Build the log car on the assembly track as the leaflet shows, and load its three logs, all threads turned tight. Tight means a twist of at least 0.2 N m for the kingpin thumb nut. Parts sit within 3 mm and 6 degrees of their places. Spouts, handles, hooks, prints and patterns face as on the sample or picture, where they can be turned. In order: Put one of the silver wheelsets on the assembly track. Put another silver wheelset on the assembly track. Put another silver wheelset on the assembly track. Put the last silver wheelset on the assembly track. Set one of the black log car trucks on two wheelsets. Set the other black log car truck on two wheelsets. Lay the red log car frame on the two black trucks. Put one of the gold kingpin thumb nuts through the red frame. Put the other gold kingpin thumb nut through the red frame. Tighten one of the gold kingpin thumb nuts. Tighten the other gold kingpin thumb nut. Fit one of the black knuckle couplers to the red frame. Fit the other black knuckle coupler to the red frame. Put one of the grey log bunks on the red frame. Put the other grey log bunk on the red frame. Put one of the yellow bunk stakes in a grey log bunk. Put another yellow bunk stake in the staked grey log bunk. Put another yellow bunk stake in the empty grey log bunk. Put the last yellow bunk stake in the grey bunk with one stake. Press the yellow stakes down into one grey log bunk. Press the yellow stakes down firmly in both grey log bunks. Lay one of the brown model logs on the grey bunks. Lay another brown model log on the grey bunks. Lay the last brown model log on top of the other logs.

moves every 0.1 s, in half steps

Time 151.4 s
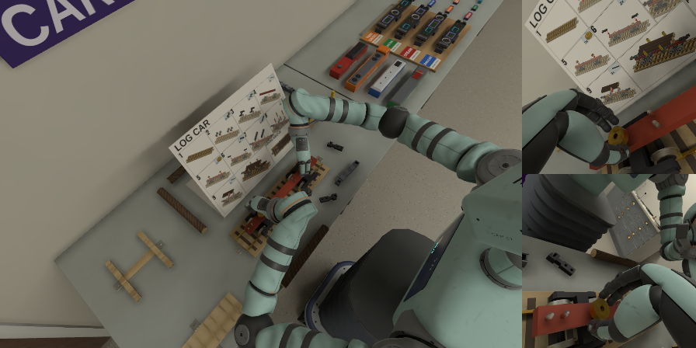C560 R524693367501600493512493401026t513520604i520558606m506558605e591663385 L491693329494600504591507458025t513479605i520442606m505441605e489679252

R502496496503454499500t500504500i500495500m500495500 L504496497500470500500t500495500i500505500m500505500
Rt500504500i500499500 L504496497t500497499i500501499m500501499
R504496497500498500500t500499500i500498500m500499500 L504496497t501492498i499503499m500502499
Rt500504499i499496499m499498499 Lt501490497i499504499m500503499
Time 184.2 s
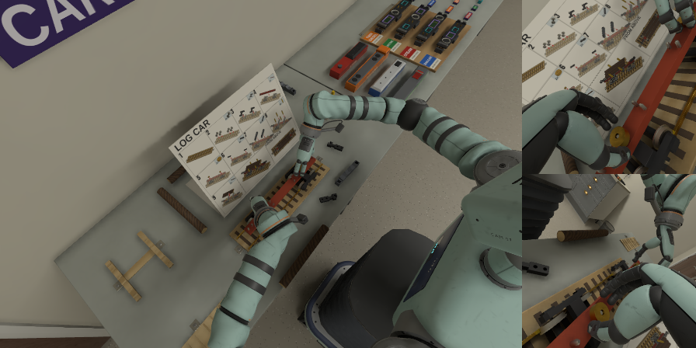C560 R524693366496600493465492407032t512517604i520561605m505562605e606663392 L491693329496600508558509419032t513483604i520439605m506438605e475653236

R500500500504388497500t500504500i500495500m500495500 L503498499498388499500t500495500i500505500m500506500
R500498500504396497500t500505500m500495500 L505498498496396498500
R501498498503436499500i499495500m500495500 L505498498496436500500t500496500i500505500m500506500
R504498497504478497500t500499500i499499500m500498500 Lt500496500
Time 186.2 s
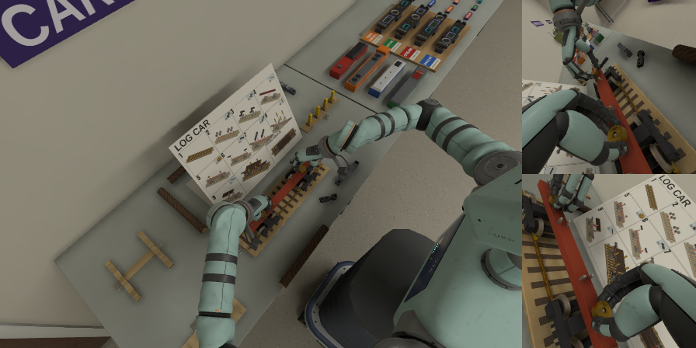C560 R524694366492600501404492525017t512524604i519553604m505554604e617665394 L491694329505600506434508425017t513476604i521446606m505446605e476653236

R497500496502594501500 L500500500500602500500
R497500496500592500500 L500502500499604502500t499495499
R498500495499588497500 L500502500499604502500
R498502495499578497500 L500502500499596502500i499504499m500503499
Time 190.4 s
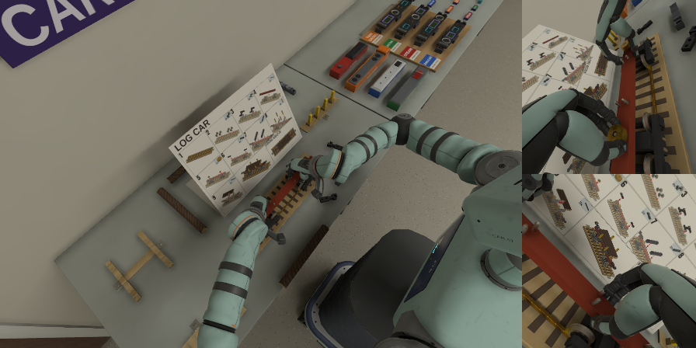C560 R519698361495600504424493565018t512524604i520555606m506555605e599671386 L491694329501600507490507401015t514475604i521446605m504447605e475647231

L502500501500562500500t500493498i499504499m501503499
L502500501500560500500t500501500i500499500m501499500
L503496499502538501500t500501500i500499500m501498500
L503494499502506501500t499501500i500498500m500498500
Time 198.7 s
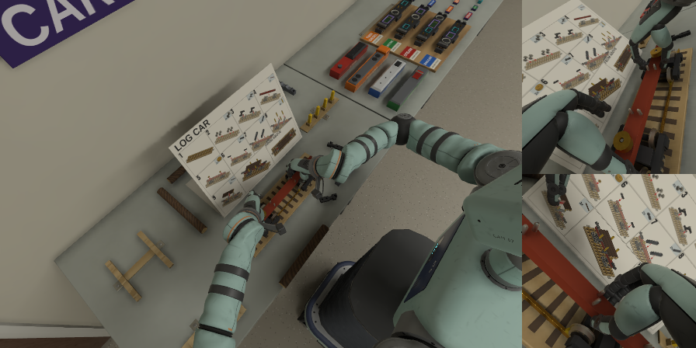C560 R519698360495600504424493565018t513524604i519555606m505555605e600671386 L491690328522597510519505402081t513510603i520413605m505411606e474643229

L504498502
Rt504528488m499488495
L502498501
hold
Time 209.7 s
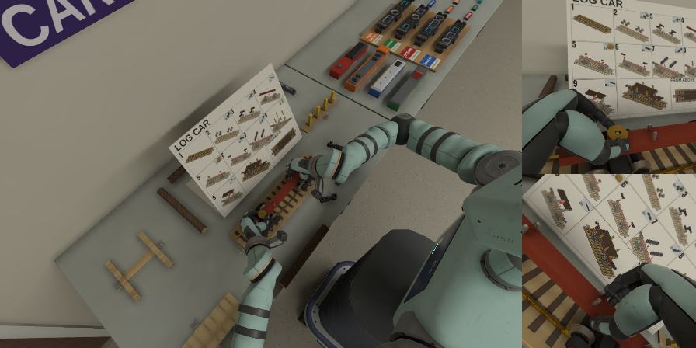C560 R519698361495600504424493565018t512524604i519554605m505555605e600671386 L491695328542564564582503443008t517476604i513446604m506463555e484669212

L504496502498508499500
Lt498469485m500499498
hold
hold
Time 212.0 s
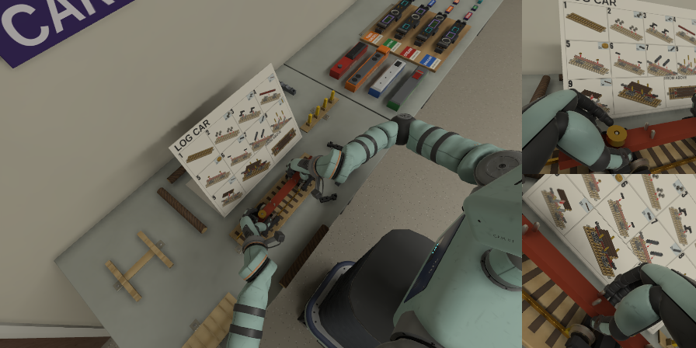C560 R519698361495600504424493565018t512524604i519554605m505555605e599671386 L491695328543564563581503442023t513485604i513436605m506463562e483667213

L504494502502472501500m500500501
L504496500502468501500e520548513
L504498500500468500500
L506498501500468500500
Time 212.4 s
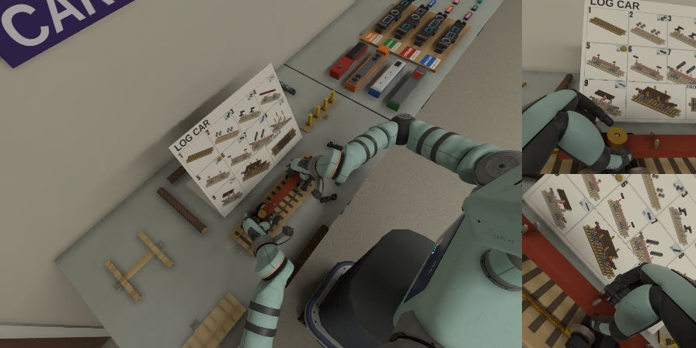C560 R519698361495600504424493565018t512524604i519554605m505555605e599671386 L491694328527564572593503463023t513485604i513436605m506463562e487677215

L507498499500468500500
L507498499499468502500
L506498501499468502500t499498500i500503500
L506498501500468500500t499492500i500508500
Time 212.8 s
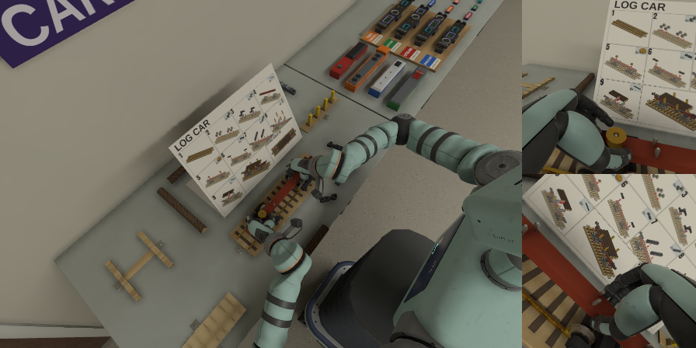C560 R519698361495600504424493565018t512524604i519554605m505555605e599671386 L492694328508564576599503486021t513484604i513438605m506463562e494688221

L504498500500470500500t499489500i500512500e530538538
L504498500500482500500t500489500i501511500
L502498501499496502500t500496501i500506500
L500500500499512502500t501495499i501507498
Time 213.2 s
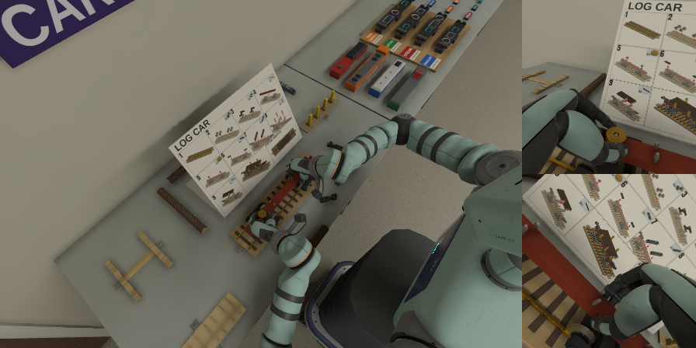C560 R519698361495600504424493565018t512524604i519554605m505555605e599671386 L492694328501564577600504496011t512478605i512445606m506463562e498693226

L497500501500526500500t502482494i503519492m500500498
L497500501500532500500t504471487i506529485m500500497
L497498501500532500500t504469486i506529485
L497498501500532500500t503468485i506531484m500500497e468448470
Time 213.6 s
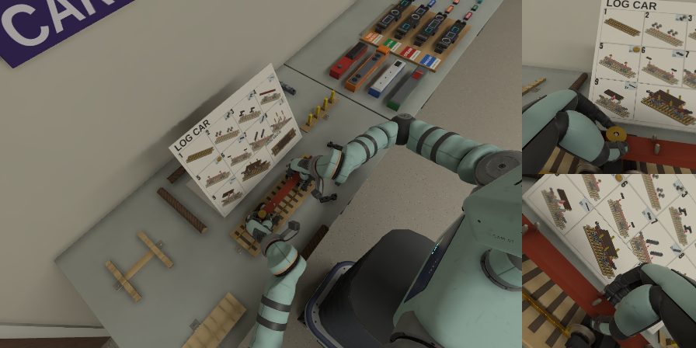C560 R519698361495600504424493565018t512524604i519554605m505555605e599671386 L491695328519564574596504473009t514477604i513448605m506463560e492684219

L497496501500532500500m500500497
L498496499500532500500
L500496500500532500500t501468485m500500497
L501496503500534500500
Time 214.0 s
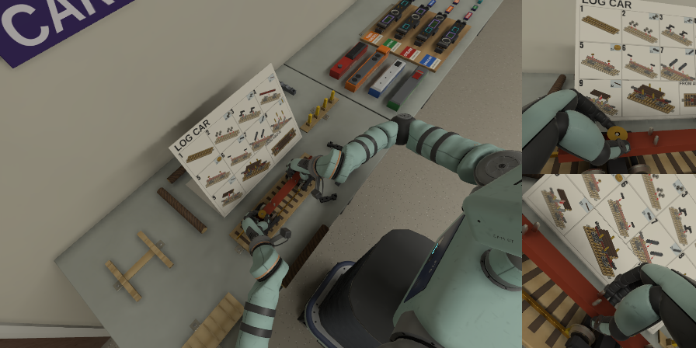C560 R519698361495600504424493565018t512524604i519554605m505555605e599671386 L491695328536564568587504451009t516477605i513448605m506463556e486674214

L501498503500532500500
L502496501501520498500t499469486i506530485m500500498
hold
hold
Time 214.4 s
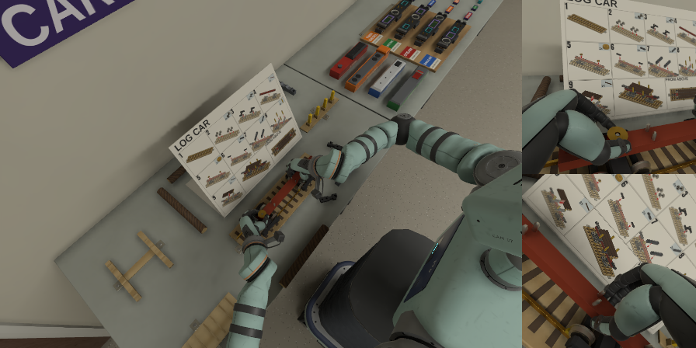C560 R519698361495600504424493565018t512524604i519554605m505554605e600671386 L491695328543564564581504441009t517477605i513448605m506463554e483667213

Lt498476491i504522490
Lt498492498i501508498
Lt500501500i500499500m500500501
Lt500501500i500499500
Lt500502500i500499500
Lt500502500i500499500
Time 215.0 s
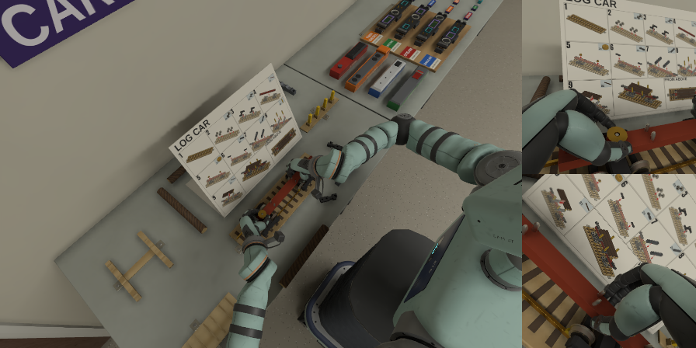C560 R519698361495600504424493565018t512524604i519554605m505555605e600671386 L491695328544564563580504441013t517479605i513445605m506463555e483667213

Lt499505500i500495500m500500501
Lt498507500i501490500m500500502
Lt497505500i500491500m500500505
Li500496500m499500505
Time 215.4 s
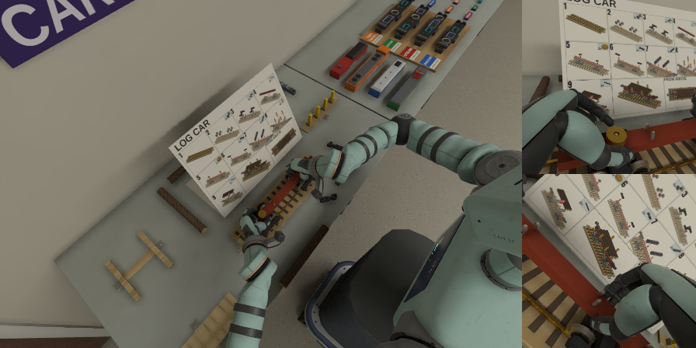C560 R519698361495600504424493565018t512524604i519554605m505555605e599671386 L491695328544564563580503441023t515485605i513436605m506463558e483667213

Lt498500500m499500505
hold
hold
Lt499500500
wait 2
L502498501497494501500t500501500i500499500
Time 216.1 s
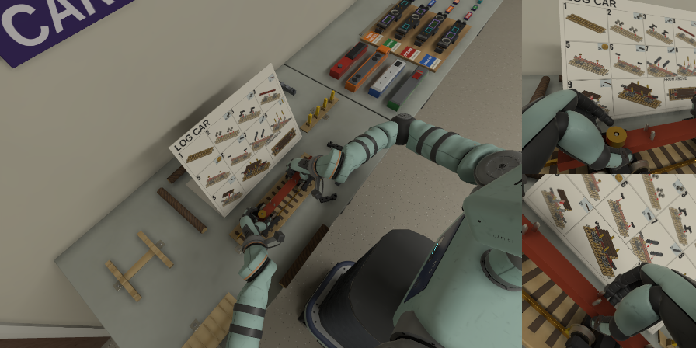C560 R519698361495600504424493565018t512524604i519554605m505555605e599671386 L491695328544564563580503441023t513485605i513436605m505463562e483667213

L502496501497486501500
L502496501500480500500
Rt503522492i499488496m500491496 L504494500499478502500
R503500499t501508498i500496499m500497499 L505494503488488510500
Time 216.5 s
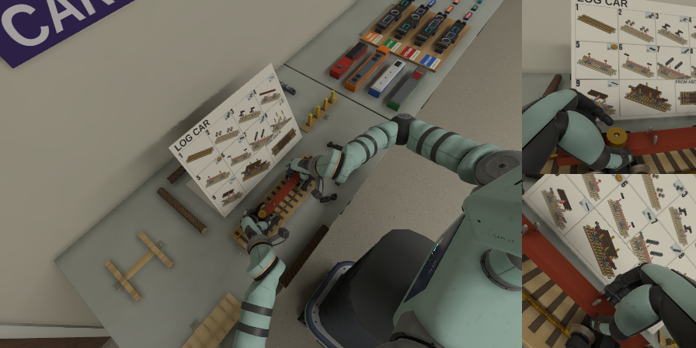C560 R519698361495600504424493565018t512524604i519554605m505555605e599671386 L491694328535565568588503452024t513486605i513435605m505463562e485672214

R503496499t500499500i500501500m500501500 L510494507477500517500e480478537
R503494499t500499500 L511494513467506523500e472464553
R503492499t500498500i499501500m500501500 L514492516460510529500e473462569
R504484502t500498500i500502500m500502500 L516492517456512531500e476462580
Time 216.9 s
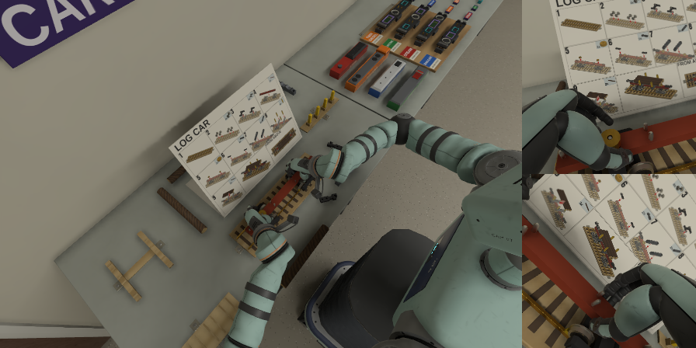C560 R519697361495600504424494565023t512521604i519556605m505556605e599671386 L493694330524584549585506448024t513486605i513435605m505463562e480666225

R507478504500496500500t500495500i500506500m500506500 L517492516455510533500e482464586
R515480510500486500500t501494500m500506500 L517494516455510533500e489466589
R522486518500476500500t501498500i500502500m500502500 L516496517458510532500e496466588
R523492521500474500500t501499500i500501500m500501500 L513498514463510528500e503472576
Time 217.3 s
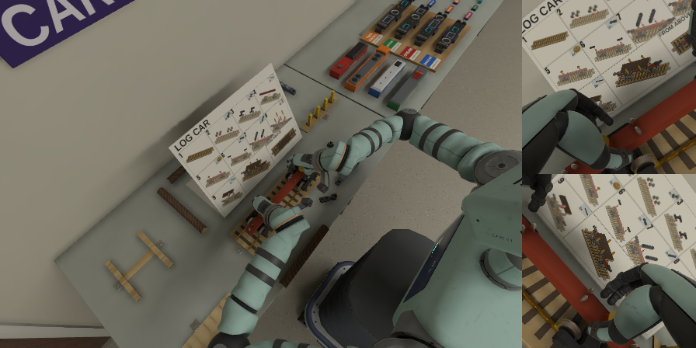C560 R522694363495600504418493557033t512516604i519561605m505562605e604669389 L495694333504598518579508439024t513486605i513435605m505463562e478659244

R519494519500478500500 L511500510471508521500t500496500i500503500
R511496510499486502500i501501500 L506510505483504511500t500494500i500505500
R504498502501488503500 L504516502t500494500i500505500
R501496498501456503500 L501512498t500494500i500505500
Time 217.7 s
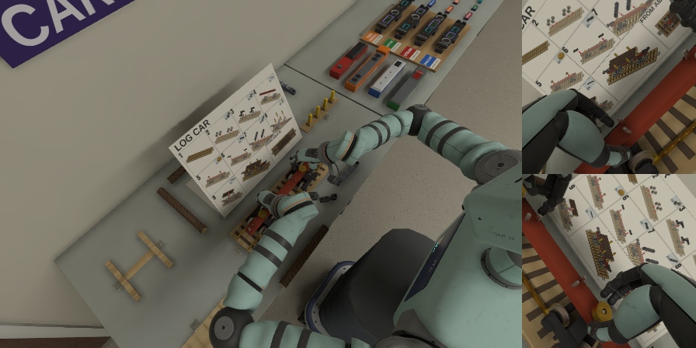C560 R524693366494600503412493547033t513516604i520562605m505562605e611668391 L496696335494600504576507435019t513482605i513438605m505463562e479657252

R500494500501416503500 Lt500499500i500505500
R502496501501398503500 L503498499i500505500
R502498501499394502500t500503500i500497500m500497500e518486509 Li500505500
R502498501498396499500t500508500i500491500m500492500 Li500505500
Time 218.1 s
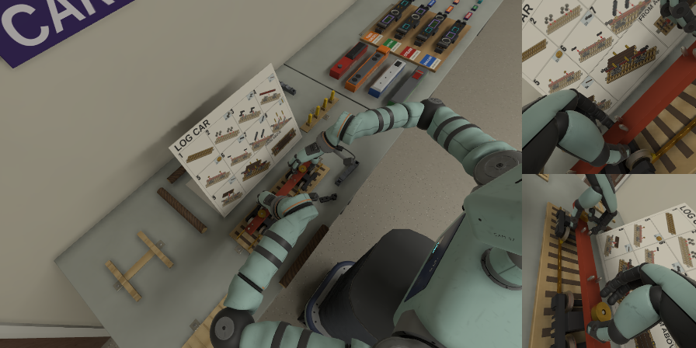C560 R524693366492600498403492477032t513517604i520561605m505561605e619664394 L496697335494600504576507435014t513481605i513444605m505463562e479658252

R500498500501402498500t500503500i500497500m500498500 Li500505500
R501498498501438498500t501512497i499494498m500495498 L500500496t500493499i500505499
R502498496501478498500t500499500i500496500m500496500 L502502496t501481495i502515495m500500498
Ri500496500 L504502497t502472490i504524489m500500497
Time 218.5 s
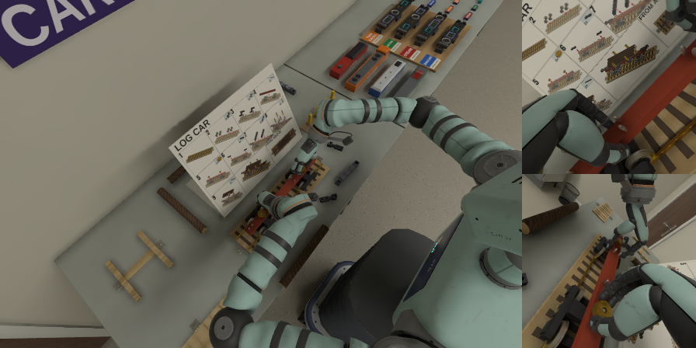C560 R524694366495600496424493435019t514523604i520554605m505556604e614663394 L496698335495600504576507435011t513479605i513447605m505463562e479658252

Rt499499500i500502500m500501500 L503504499t503470488i505527487
Rt500513497i499497498m500498498 Lt503470488i505528486m500500497
Rt501517495i499495498m500495497 L501502498
Rt501512497i499496499m500496498 Lm500500497
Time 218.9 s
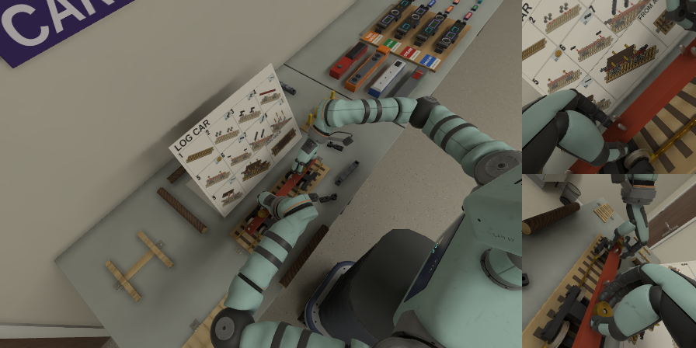C560 R525694366495600496424494435017t513524604i520553604m505555604e614663394 L496698335494600504576507435009t513477604i513447605m505463558e479658252

R499498497500504500500t501513496i499496499m500494498
R499498497499528502500t501515495i499494498m500493497
R500498496499552502500t501518494i499493498m500492497e524506501 Lm500500498
R500498496500560500500t501521492i499492497m500490496
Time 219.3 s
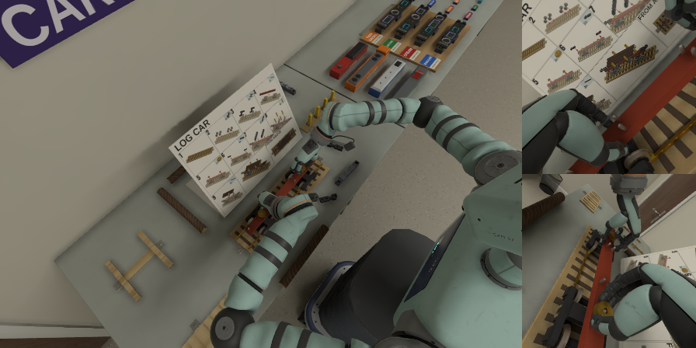C560 R525694366494600497413493452016t513525603i519552604m505555604e617663394 L496698335494600504576507435009t513477604i513447605m505463556e479658252

R499498497500562500500t502522492i499491497
R499500497500560500500t503524490i499491497m499488495 Lm500499498
R499498497499558502500e496510495
R499498497499558502500t504525490i498489497m499486495
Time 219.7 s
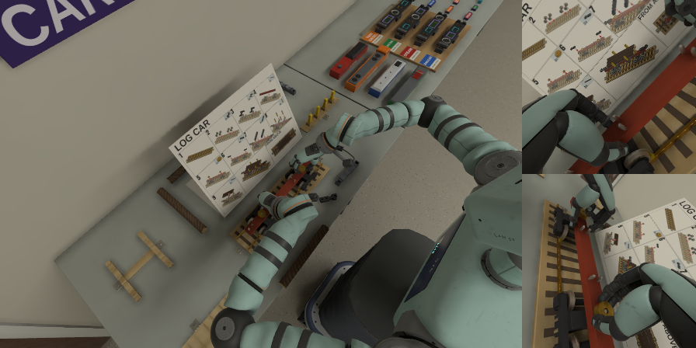C560 R524694366493600499401493490015t512526603i520552604m505555604e618663394 L496698335494600504576507435010t513477604i513447605m505463554e479658252

R498498499500558500500t503519493i499491497m500489496
R499500497501560498500t501506498i500497499m500496499
R499500497498556499500t500499500i500501500m500501500
R501496498498534499500t500499500
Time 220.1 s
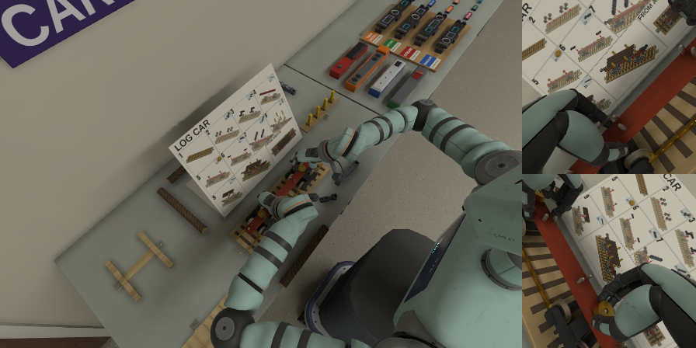C560 R524694366493600502408493538017t512524603i520552604m505556605e612665393 L496698335495600504576507435010t513477604i513447605m505462553e479658252

R501494498500506500500t500499500i500502500m500502500
R501494498501464503500t500498500i500503500
R502494501501430503500t501503500i499500500m500498499
R504496502500416500500t502515497i499494499m500492498
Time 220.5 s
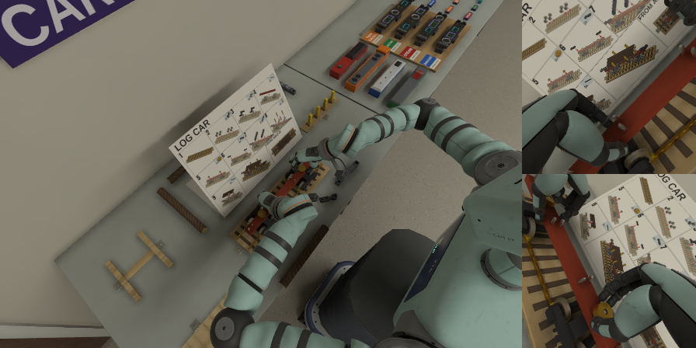C560 R524693366492600501402492517021t512523604i520555604m505558605e616664394 L496698335495600504576507435010t513477604i513447605m505462553e479658252

R502498501501418498500t503525492i498488497m500488496e519488508
R500498500500450500500t502526489i498488496m499486494
R500498500498482499500t500525489m499485494
R500498500i499490497
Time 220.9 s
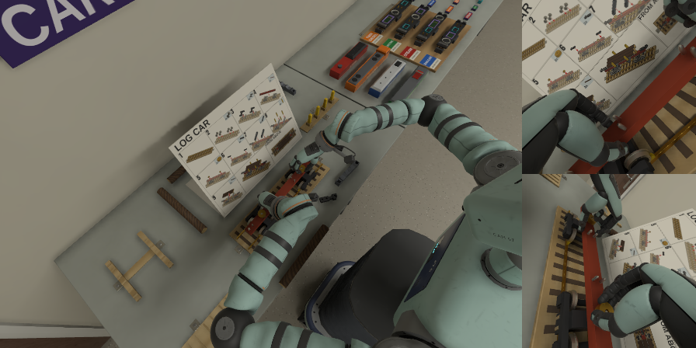C560 R525694366494600499402494479011t516529603i519550604m504556604e619662395 L496698335494600504576507435010t513477604i513447605m505462553e479658252

Rt498522490m500485494
hold
hold
Rt497521491i499493497m500486494
R500498500500504500500t496519492i499494498
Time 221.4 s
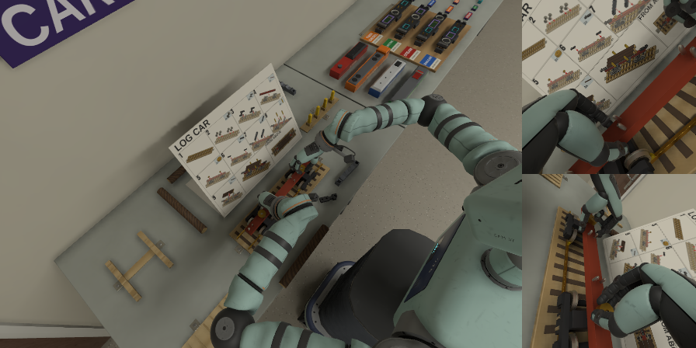C560 R525694366494600498403494479010t516529603i520548604m505556605e618662395 L496698335494600504576507435010t513477604i513447605m505462553e479658252

R500498500499524502500t496518493i499495498m500487495
R499498502501546503500t495517493i499496498m500488495
R499500502500556500500t496517493
R500500500500558500500t496516494i499497499
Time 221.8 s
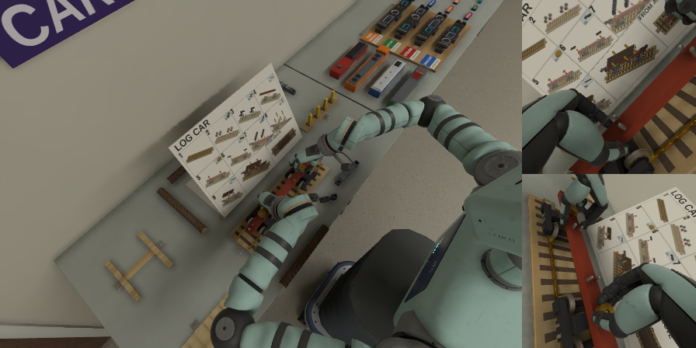C560 R524694365493600500400493507011t514529603i520548604m505557605e617662395 L496698335494600504576507435010t513477604i513447605m505462553e479658252

R500500500500558500500
R500502500501554498500t498517493m499486495
R501502503501534498500
R503500504500514500500t499519493i499494498m499484494
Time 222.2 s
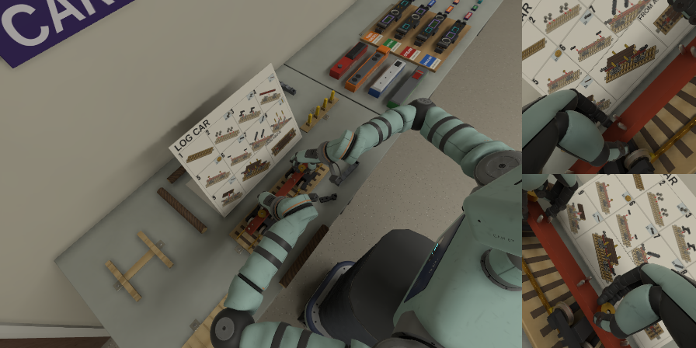C560 R524694365494600503409493542011t512529603i519548604m505557605e611664393 L496698335495600504576507435010t514477604i513447605m505462553e479658252

Rt499520492m499483493
hold
Rt499515494i499496498m500487495
Rt500505499i500499500m500495499
